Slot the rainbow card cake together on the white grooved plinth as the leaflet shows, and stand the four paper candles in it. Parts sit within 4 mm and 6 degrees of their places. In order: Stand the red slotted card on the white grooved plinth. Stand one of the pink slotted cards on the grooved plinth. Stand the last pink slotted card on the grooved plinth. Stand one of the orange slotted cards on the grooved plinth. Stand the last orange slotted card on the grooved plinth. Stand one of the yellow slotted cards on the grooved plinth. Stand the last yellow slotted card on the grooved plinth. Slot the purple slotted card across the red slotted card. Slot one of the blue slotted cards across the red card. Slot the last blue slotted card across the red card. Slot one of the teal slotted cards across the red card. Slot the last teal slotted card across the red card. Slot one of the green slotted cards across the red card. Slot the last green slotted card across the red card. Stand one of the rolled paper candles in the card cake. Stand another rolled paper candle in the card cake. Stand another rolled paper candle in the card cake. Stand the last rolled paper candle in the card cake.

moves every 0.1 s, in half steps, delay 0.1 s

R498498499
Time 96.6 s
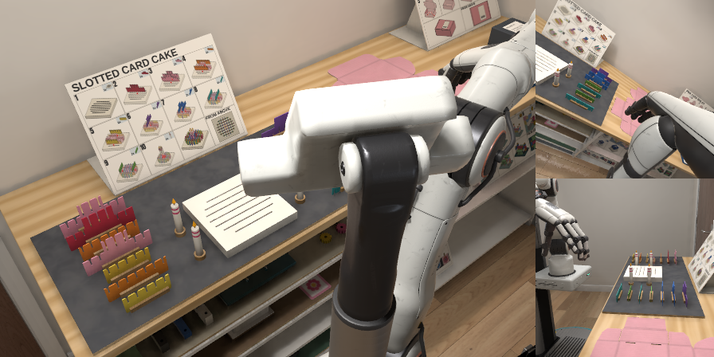C541 R602668490500600500451500587136t521485675i530648677m506649678r482650673l460647646e557605384

B498495500
B492483500
B486470500
B484464500
R504500499 B486468500
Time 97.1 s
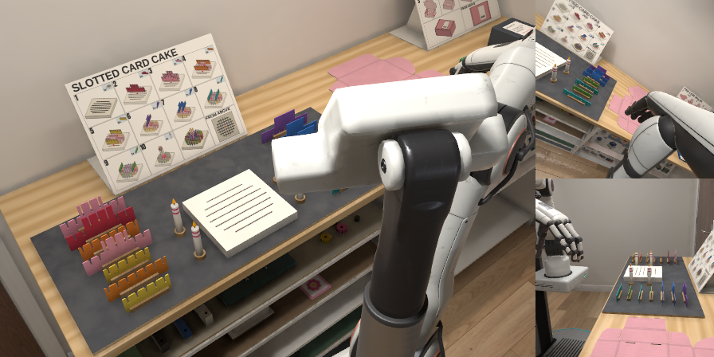C541 R611667491500600500451500587136t521485675i530648677m506649678r482650673l460647646e564604384

B491480500
hold
hold
hold
hold
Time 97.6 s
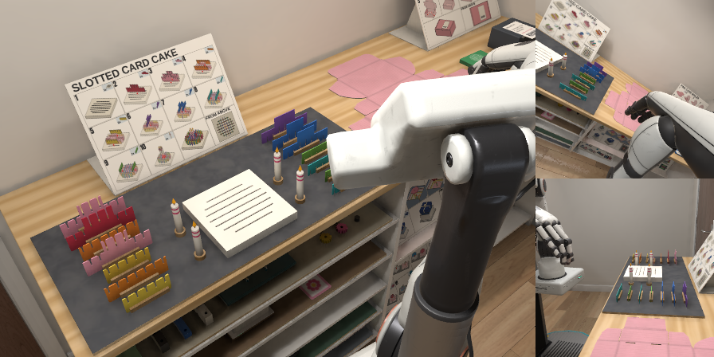C541 R619667491500600500451500587136t521484675i530648677m506649678r482650673l460647646e574604385

hold
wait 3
Rr500498500
Ri502500500m501500500r500472500l501489505
Ri503500500m502500500r501427480l505450508
Ri503500500m503500500r503413438l510415480
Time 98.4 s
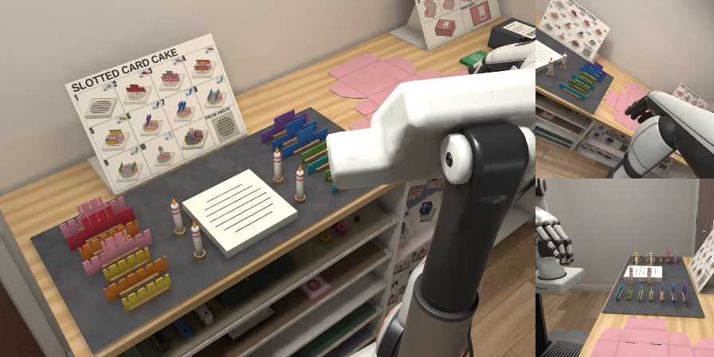C541 R619668492500600500451500587136t521485675i530648677m506649678r482642673l460645647e574605386

Rr503443427l509424439
Rr503481450l507463438
Rl501497463
Rr500500497l499503489
R498496499t500502501i500494501m500497500r500501494l501500494
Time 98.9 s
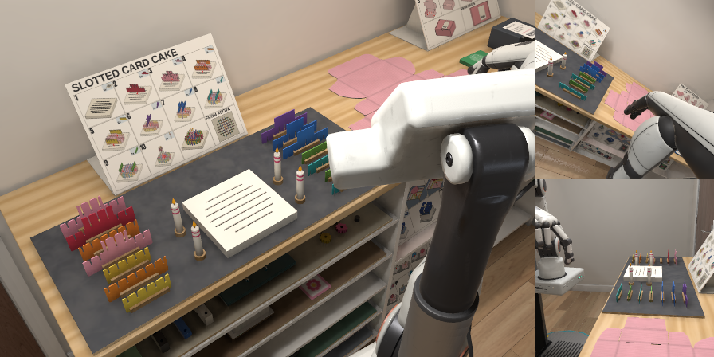C541 R619668492500600500452500587136t521484675i533648677m509649678r486556600l470555591e574605385

R493488498t500508501i500489501m500492500l500499496
R482478497t500512501i500486500m500488500
R455472494t500514501i501489500m500488500
R428474488i501489500m500488500
R413480486i500487500m500488500
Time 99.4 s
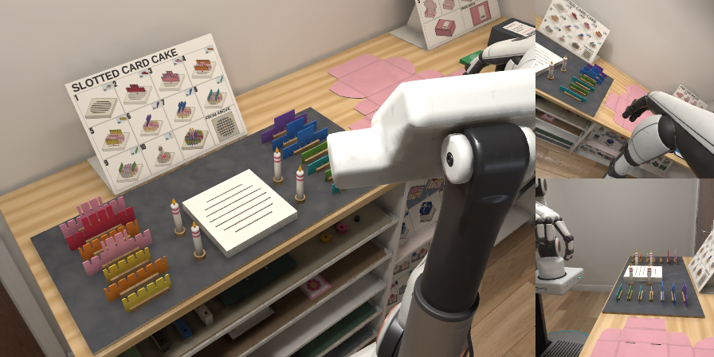C541 R615664491500600500452500587119t521495676i533633678m509637678r486557594l470555585e572603384

R411486487502498499500i500488500m500488500
R408492488t500501498i500488500m500488500
R408494488501498502500t500507499i500488500m500488500
R408498488t500511500i500488500m500488500
R411500487t500511500i500488500m500488500
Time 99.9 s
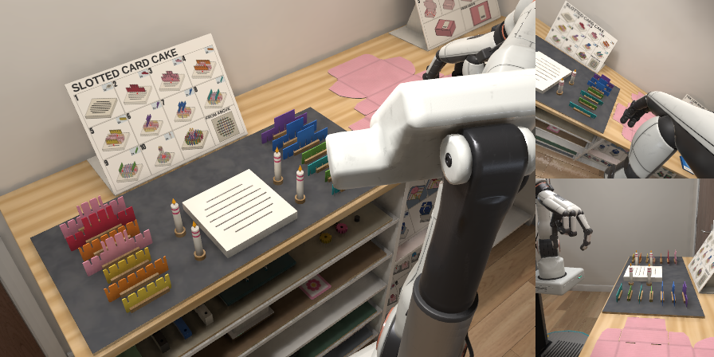C541 R591661488500600501451500587091t522504677i534614678m509618678r486557594l470555585e560599372

R411500487503498503500t500512500i500488500m500488500
R409500486t500511500i500488500m500488500
R409502486t500511500i500488500m500488500
R408504488t500511500i500488500m500488500
R412504489t500511500i500494500m500488500
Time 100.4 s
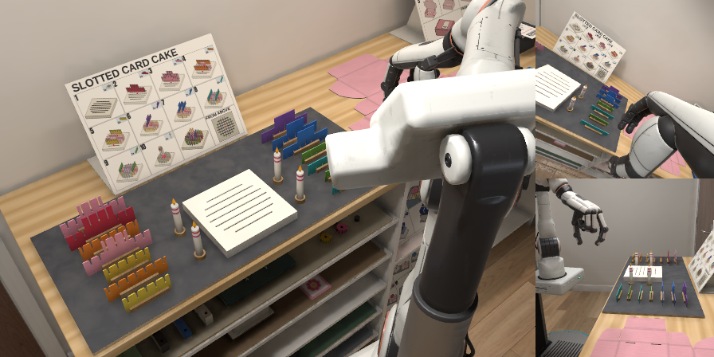C541 R566662484499600502450498587054t522521677i534595678m509599678r486557594l470555585e553598360

R413506486502498501500t500512500i500495500m500495500
R409506486503498503500t500512500m500495500
R409506487t500512500m500497500
R410506489m500499500
R414508488501498502500t500507498i499496498m500495498r500500498l500500498
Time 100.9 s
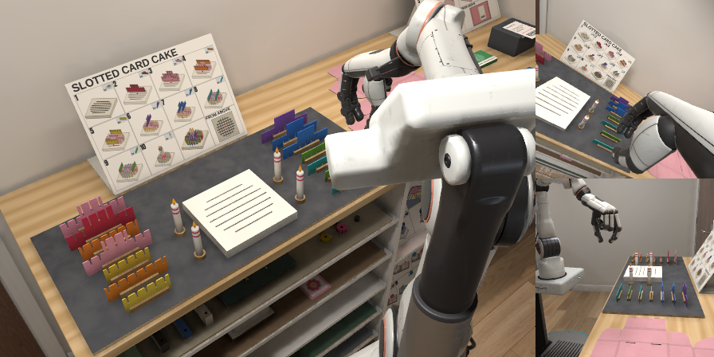C541 R541663481499600503449497586026t522539677i534586678m509587678r486557594l470555585e552599351

R411506487503498503500t499502500i500499500m500499500r499500500l500500499
R411508487503498503500t500502500i500499500m500499500
R411508487t500509498i500497499m500498499r500500498l501500498
R414510488t500501500i500501500m500501500r500500501l501500501
R412510489503498503500t500502500i499500500m500499500r501500500l501500501
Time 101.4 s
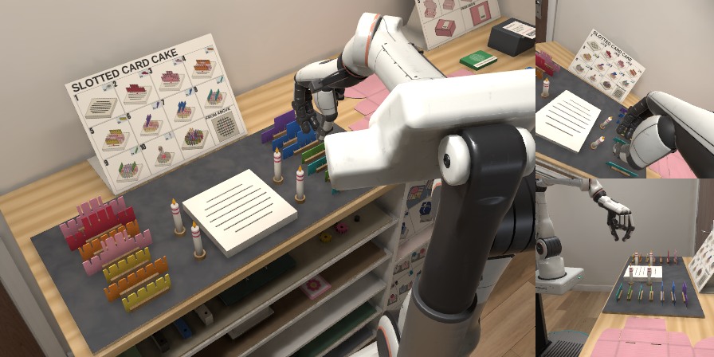C541 R517666478498600503448496586016t522547676i534583678m509584677r486557593l470555584e555599348

R410512489t500504499i500498500m500497499r500501498l500501498
R412510489t500499501i500501501m500501501r500500501l500500501
R412510489501498502500r500500501l500500501
R411512487
R411514487503498503500
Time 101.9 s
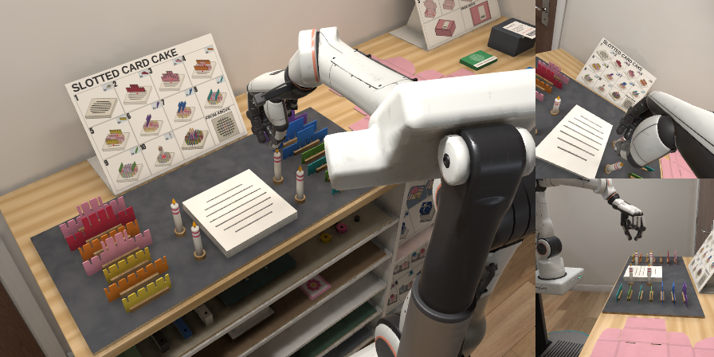C541 R492669475498600504447495585014t521549676i533584678m509584678r486557594l470556584e557599352

R412512489
R412512489501498504500
R414514488501498504500
R414514488
R414514488503498503500
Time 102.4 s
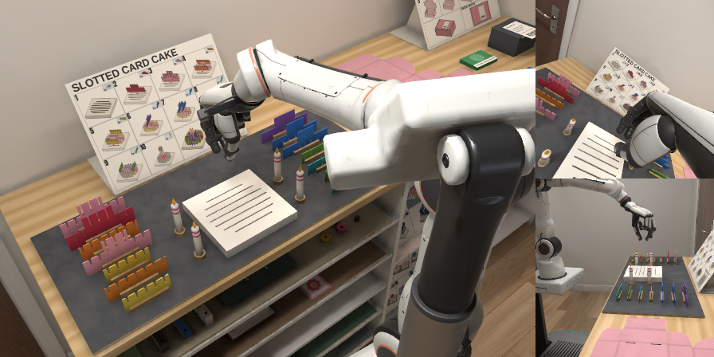C541 R468673471497600505446494584016t521547677i533585678m509585678r486557594l470556585e553598361

R416516488
R414516488
R412516491501498502500
R414518490
R416518488503498503500
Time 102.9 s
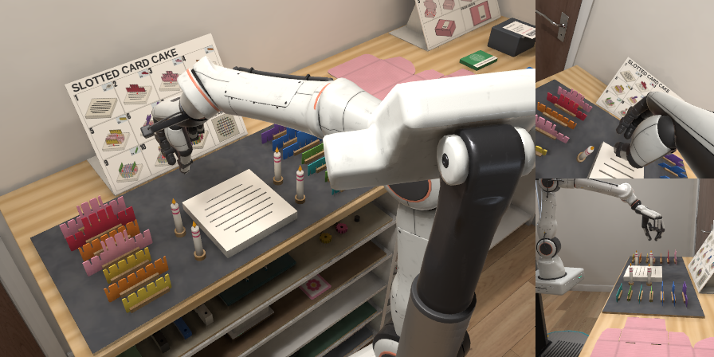C541 R443677468496600506445493584016t521547677i533585678m509585678r486557594l470556585e543600370

R416520488
R416520490
R416522490
R416524488
R418526489503498503500
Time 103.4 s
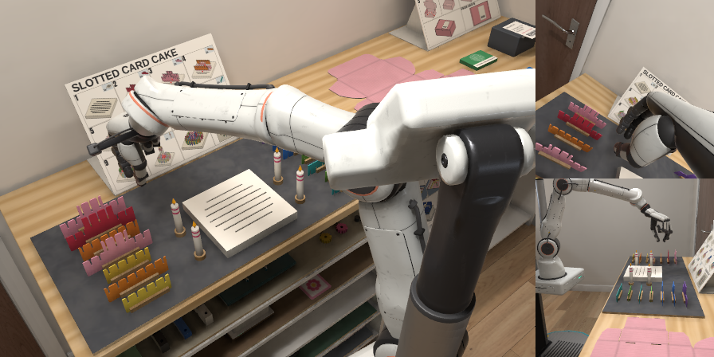C541 R419683465496600507445492583016t521547677i533585678m509585678r486557594l470556585e528604378

R423528490
R425534490
R435540491
R461534494
R487524499
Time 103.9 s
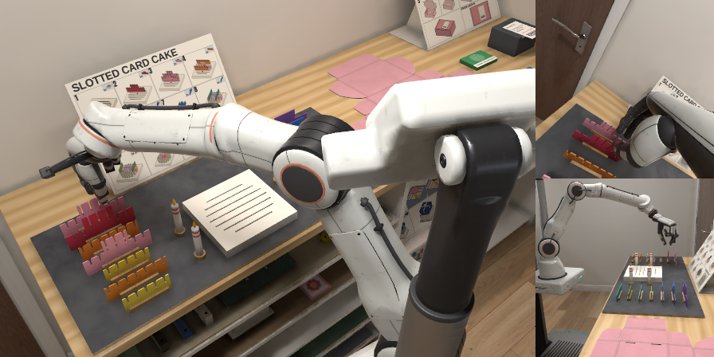C541 R397693462496600508444491583016t521547677i533585678m509585678r486557594l470556585e512612383

R501512502
R502506501
hold
R504500499
hold
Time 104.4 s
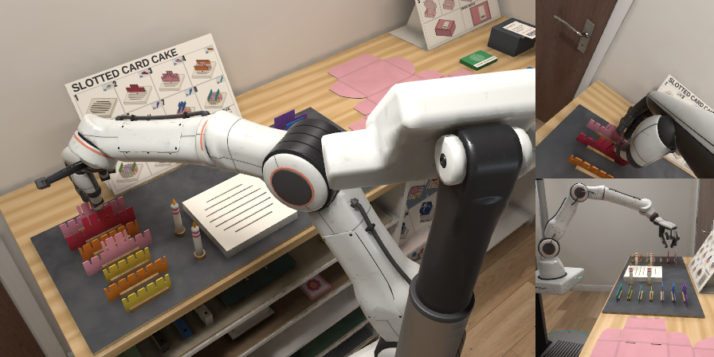C541 R395697462495600508444490582016t521547677i533585678m509585678r486557594l470556585e510613384

hold
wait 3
R506494498
hold
hold
hold
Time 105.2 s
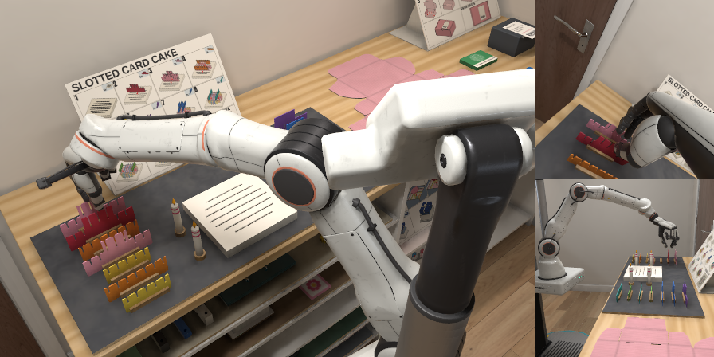C541 R395697462494600508444490582016t521547677i533585678m509585678r486557594l470556585e511613384

R502518499501498502500t500504500i500496500m500497500
R502538499t500506500i500494500m500494500
R502548499t500506500i500493500
R502540499501500502500t500505500i500493500m500494500
R502522499t500505500i500494500m500494500
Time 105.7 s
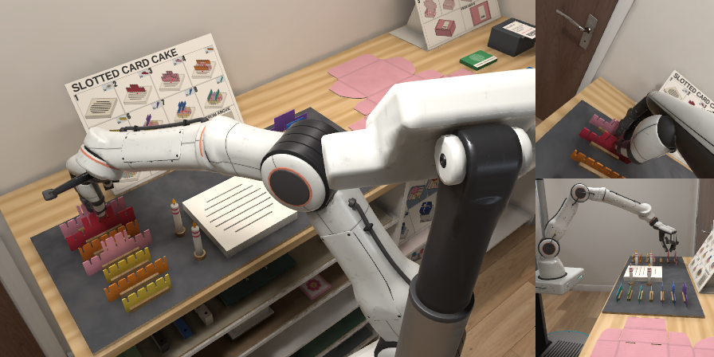C541 R395705462494599508444490582005t521553677i533579679m509580678r486557594l470556585e509614385

Rt500505499i500495499m500494499
Rt500501499m500499499
R504498499t501512496i499493497m500495497r500500498l500500498
Rt502524491i497488495m499490494r500500496l501500496
R502494499t504532487i496485494m499487493r500500496
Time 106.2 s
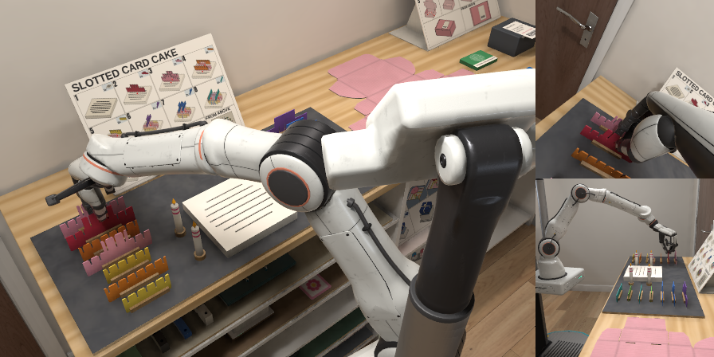C541 R395707462493599508444489582000t521556677i534574678m509575678r486557593l470556584e509614385

R502482499m499487493r500500496l501501496
R504466499r500500496l501501496
R511440501i496484493r500500496
R523418502r499501496l500501497
R545410506r499501496l500501497
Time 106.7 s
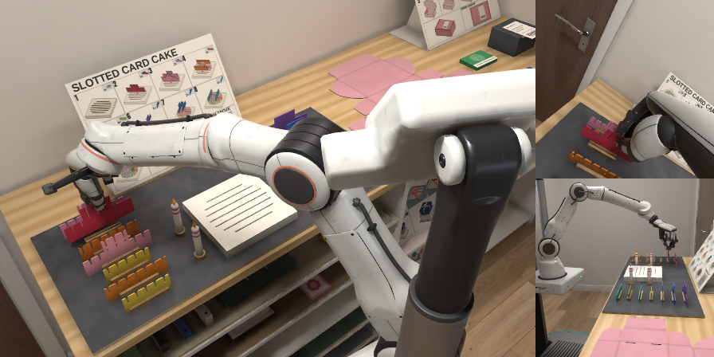C541 R396698462493599508444489582000t521557676i534573678m509575677r487557586l470557578e511613384

R569416510
R585432516i495485494r500501496l500501497
R596444517
R602458516
R606464517r499502499l500501499
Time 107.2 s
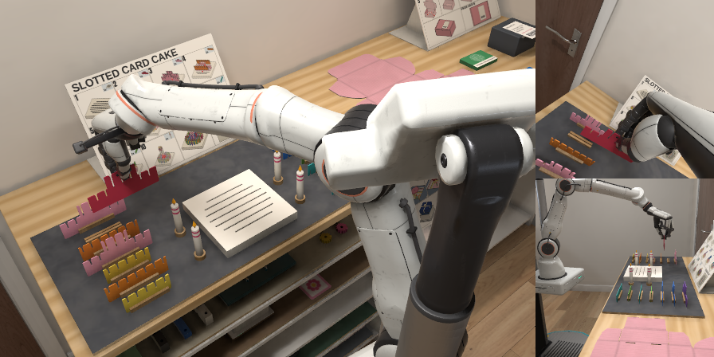C541 R417679466492599509444488582000t521557676i534574678m509575677r486558581l469559573e527604378

R609472518
R611482517498500499500
R611492517r500502499
R614502521
R609514518
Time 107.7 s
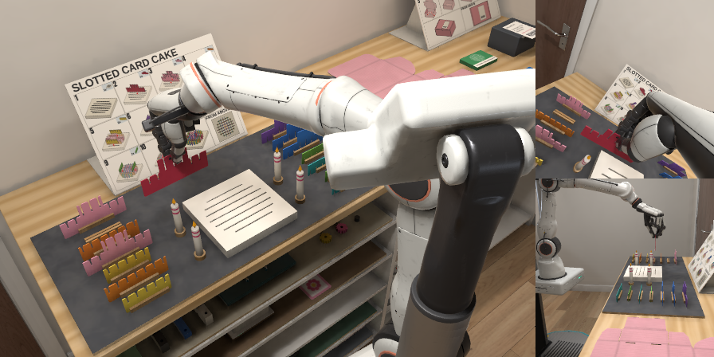C541 R445673471492599508443488582000t521557676i533573678m509575677r486561580l469560573e544599369

R607528519
R598544517498502499500
R587562514
R565576509
R543582507
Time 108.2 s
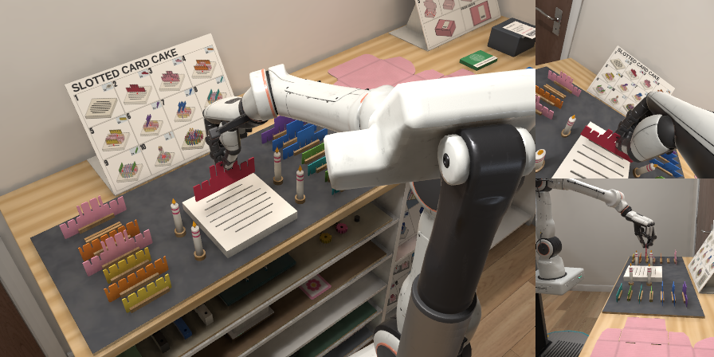C541 R471685475492599507444489582000t521557676i533573678m509575677r486561580l469560572e552598362

R522562504
R508536500
R502516499
R502508499
R502502499
